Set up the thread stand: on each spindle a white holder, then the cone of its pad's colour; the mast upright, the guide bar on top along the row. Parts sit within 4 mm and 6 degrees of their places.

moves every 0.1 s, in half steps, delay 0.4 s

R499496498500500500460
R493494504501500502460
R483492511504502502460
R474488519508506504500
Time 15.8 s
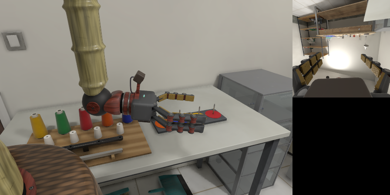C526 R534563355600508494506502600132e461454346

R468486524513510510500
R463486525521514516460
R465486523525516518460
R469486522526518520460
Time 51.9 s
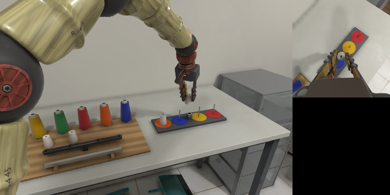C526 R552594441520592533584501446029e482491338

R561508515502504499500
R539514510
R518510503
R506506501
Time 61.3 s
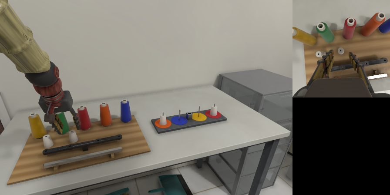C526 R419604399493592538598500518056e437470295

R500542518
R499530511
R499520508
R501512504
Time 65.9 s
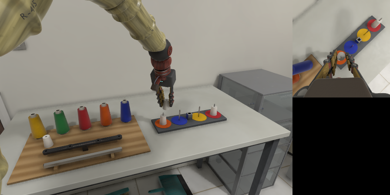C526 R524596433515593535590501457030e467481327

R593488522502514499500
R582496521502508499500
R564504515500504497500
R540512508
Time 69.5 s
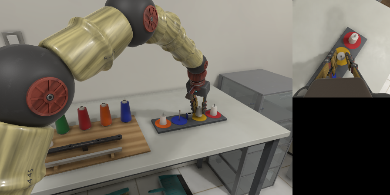C526 R565614444523592531580500440030e491505346

hold
R500496497499500498512
hold
R500494497
hold
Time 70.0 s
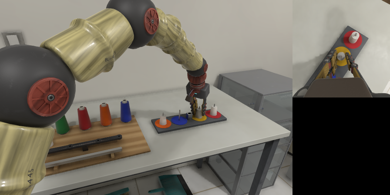C526 R565617444523592531580501440030e491506347

hold
hold
R496492498
R496482495
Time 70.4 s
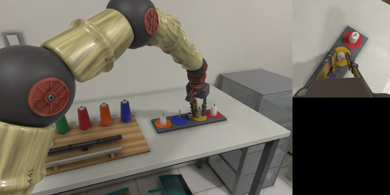C526 R565616444523592531580500440033e491506347

R492470491
R479450484
R461434478
R436430472500496500500
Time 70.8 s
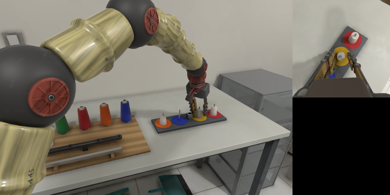C526 R565616444523592531580500440042e491506347

R417440467500492500500
R404454465498488501500
R400466463498484501500
R397478463498480501500
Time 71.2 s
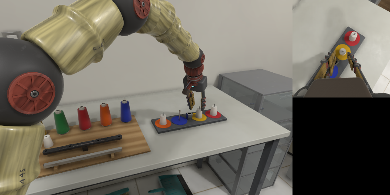C526 R559605441524592531580500440042e487499342

R394482465500478503500
R391486465500478503500
R393490464498478501500
R391494465498478501500
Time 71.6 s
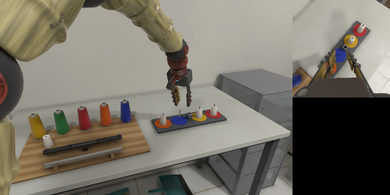C526 R538596434521592533586499449042e475486332

R393496466498478501500
R391500465498478501500
R391500465500478503500
R391500465500476503500
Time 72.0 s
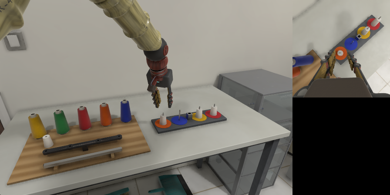C526 R515594426515592536593499463042e463478322

R393504466500476503500
R391506468498478501500
R391504468498478501500
R390504466501478502500
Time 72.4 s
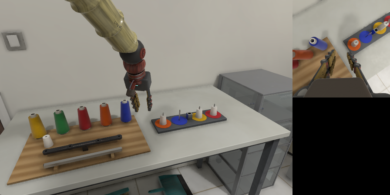C526 R492594419509592538598499478042e454474312

R391506465500478503500
R393506466498478501500
R393506466498476501500
R393506466500476503500
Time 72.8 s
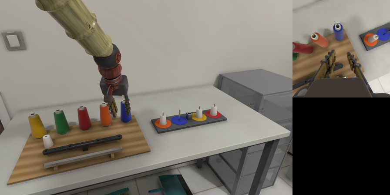C526 R469596412503592538600499495042e447471304

R393504466500478503500
R393504466500478503500
R393506466500478503500
R393506466500478503500
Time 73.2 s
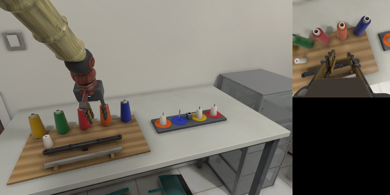C526 R445598405497592538599499511042e442470297

R394506468498480501500
R401504470498484501500
R412506474500490503500
R432508480500494503500
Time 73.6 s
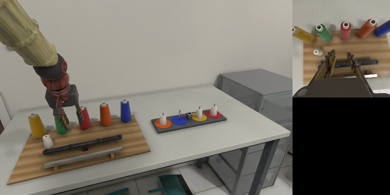C526 R422599398491592538596499526042e439469292

R451512488
R473510496
R487508500
hold
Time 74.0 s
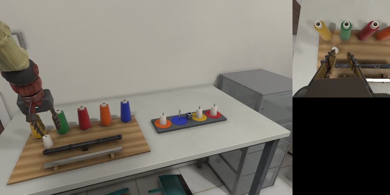C526 R402601393487592536594499535042e436469291

R500500500
hold
hold
hold
